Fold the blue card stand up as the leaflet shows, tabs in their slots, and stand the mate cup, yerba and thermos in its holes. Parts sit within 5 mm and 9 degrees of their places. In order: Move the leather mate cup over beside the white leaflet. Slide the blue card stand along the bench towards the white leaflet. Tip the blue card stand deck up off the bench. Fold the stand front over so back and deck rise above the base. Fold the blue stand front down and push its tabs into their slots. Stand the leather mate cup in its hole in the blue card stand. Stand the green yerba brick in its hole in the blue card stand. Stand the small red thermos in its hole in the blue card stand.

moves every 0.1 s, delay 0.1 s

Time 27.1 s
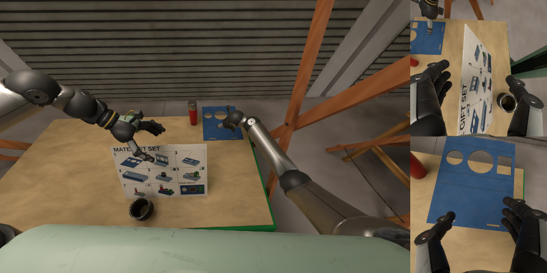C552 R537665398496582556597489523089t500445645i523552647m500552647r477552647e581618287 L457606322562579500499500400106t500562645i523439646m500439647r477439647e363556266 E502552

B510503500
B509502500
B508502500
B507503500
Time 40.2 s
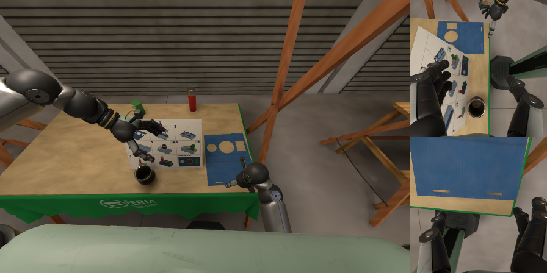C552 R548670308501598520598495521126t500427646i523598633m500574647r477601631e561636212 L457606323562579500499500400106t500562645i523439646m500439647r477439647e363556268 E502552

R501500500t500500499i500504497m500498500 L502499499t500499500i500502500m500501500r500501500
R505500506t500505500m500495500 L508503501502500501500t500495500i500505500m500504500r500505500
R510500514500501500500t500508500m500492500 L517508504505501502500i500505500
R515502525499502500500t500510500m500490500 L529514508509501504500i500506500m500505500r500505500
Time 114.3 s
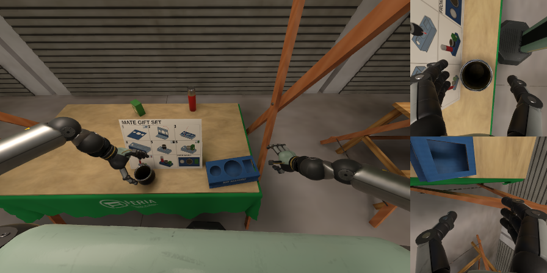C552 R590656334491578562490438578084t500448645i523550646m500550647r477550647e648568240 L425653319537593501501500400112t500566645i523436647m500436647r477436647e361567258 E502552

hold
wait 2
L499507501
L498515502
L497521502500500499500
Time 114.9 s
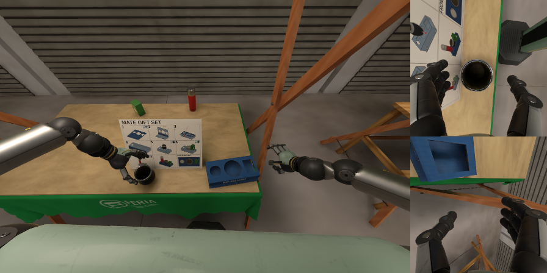C552 R590656334491578562490438578084t500448645i523550646m500550647r477550647e648567240 L425654320537593501501500400112t500566645i523436647m500436647r477436647e362567259 E502552

L497525502
L498526501
L499525500e504509506
L501521499
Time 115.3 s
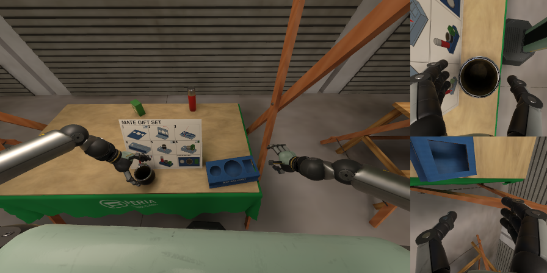C552 R590656334491578562490438578084t500448645i523550646m500550647r477550647e648567240 L423666321538593500501500400112t500566645i523436647m500436647r477436647e363573261 E502552

L501515500
L500509499
hold
hold
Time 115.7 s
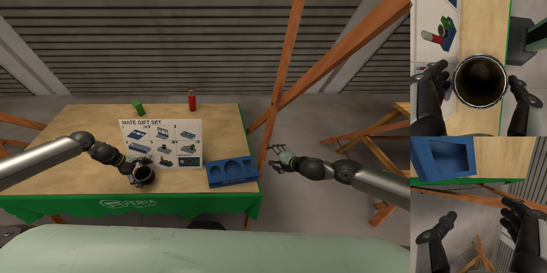C552 R590656334491578562490438578084t500448645i523550646m500550647r477550647e648568239 L424672321538593500501500400112t500566645i523436647m500436647r477436647e364575261 E502552

Lt500497500i500501500m500501500r500501500
Lt500494500i500504500m500505500r500504500
hold
Li500504500m500505500r500504500
Li500504500m500505500r500504500
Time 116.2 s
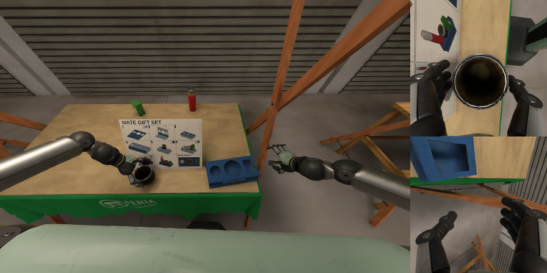C552 R590656334491578562490438578084t500448645i523550646m500550647r477550647e648568240 L424672321538593501501500400102t500561645i523440647m500441647r477440647e364575261 E502552

Lt500499500i500504500m500505500r500504500
Lt500498500i500504500m500505500r500505500
Lt500497500i500504500m500505500r500505500
Lt500497500i500504500m500505500r500505500
Lt500497500i500504500m500505500r500505500
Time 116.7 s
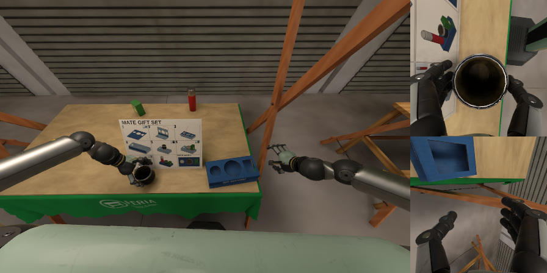C552 R590656334491578562490438578084t500448645i523550646m500550647r477550647e648568240 L424672321538593501501500400095t500559645i523444647m500446647r477445647e364575261 E502552

Lt500496500i500504500m500505500r500505500
Lt500496500i500505500m500505500r500505500
Lt500496500i500505500m500505500r500505500
Lt500496500i500505500m500505500r500505500
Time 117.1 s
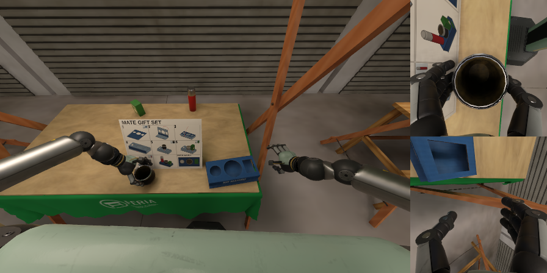C552 R590656334491578562490438578084t500448645i523550646m500550647r477550647e648568240 L424672321538593501501500400086t500555645i523449647m500452647r477451647e364575261 E502552

Lt500496500i500505500m500501500r500505500
Lt500500499i500505500r500505500
Lt500501500i500505500r500505500
Li500505500r500501500
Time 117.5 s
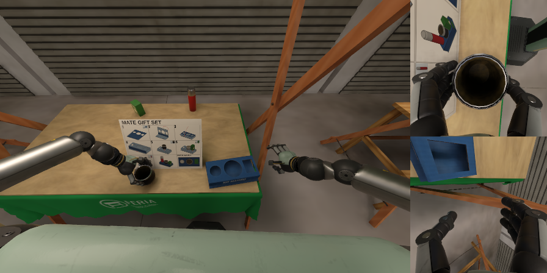C552 R590656334491578562490438578084t500448645i523550646m500550647r477550647e648568240 L424672321538593501501500400083t500553645i523455647m500453647r477456647e364575261 E502552

Li500505500
Li500505500r500499500
Lt500499500i500505500
Li500505500
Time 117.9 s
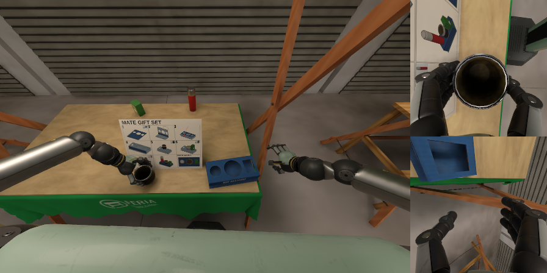C552 R590656334491578562490438578084t500448645i523550646m500550647r477550647e648568240 L424672321538593501501500400084t500555645i523460647m500453647r477456647e364575261 E502552

Li500505500
Li500505500
Lt500491500i500502500m500502500r500502500
Lt500481500i500505499m500507500r500507500
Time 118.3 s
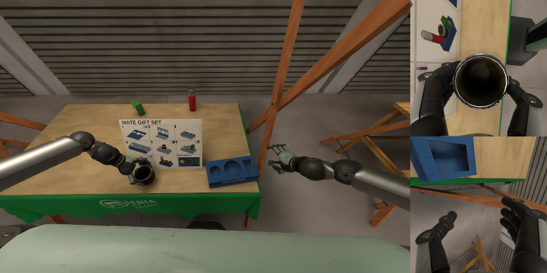C552 R590656334491578562490438578084t500448645i523550646m500550647r477550647e648568240 L424672321538593501501500400084t500554645i523464647m500453647r477456647e364575261 E502552

Lt500473498i500510498m500511500r500511499
Lt500473498i500513498m500513500r500512499
Lt500474497i500514497m500514499r500514498
Lm500515499r500514499
hold
Lm500514499
hold
L500498499
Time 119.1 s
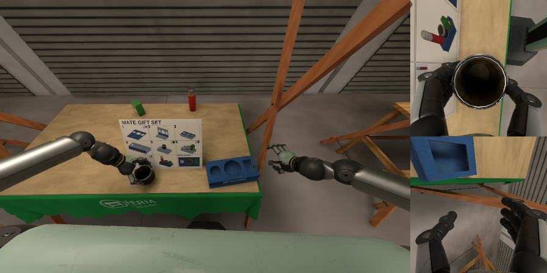C552 R590656334491578562490438578084t500448645i523550646m500550647r477550647e648568240 L424672321538593501501500400078t500550645i523464647m500454647r477457647e364575261 E502552

L500490499
L501480499
L506470499
L514465498
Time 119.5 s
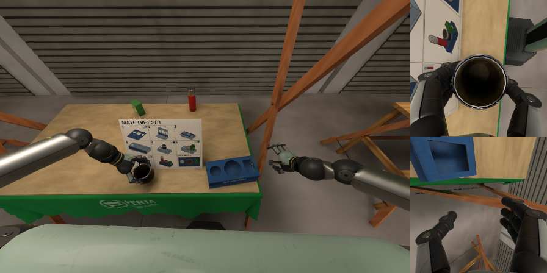C552 R590656334492578562490438578084t500448645i523550646m500550647r477550647e648567239 L424666321538593501501500400078t500550645i523464647m500454647r477457647e364573261 E502552

L531471499500501500500
L547481498500502500500
L556489499500503500500
L559493499500503500500
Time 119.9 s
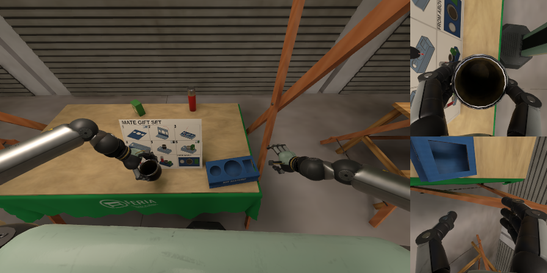C552 R590656334492578562490438578084t500448645i523550646m500550647r477550647e648568240 L440656321538593500499501400078t500550645i523464647m500454647r477457647e365574265 E502552

L560494498500503500500e526522538
L560493498500503500500e528509544
L560494500e532504547
L560495501500502500500e536503546
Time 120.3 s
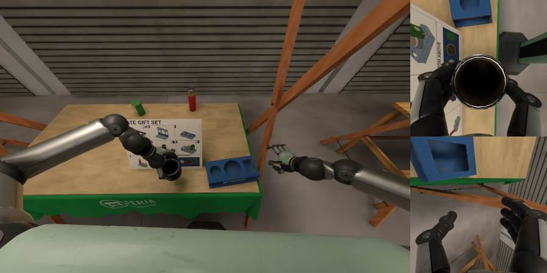C552 R590656334492578562490438578084t500448645i523550646m500550647r477550647e648567239 L466654320537593498495500400078t500550645i523464647m500454647r477457647e376582281 E502552

L559496502500503499500e542501545
L557497503500503499500e544497542
L555498504500502500500e546500537
L553498506500502500500
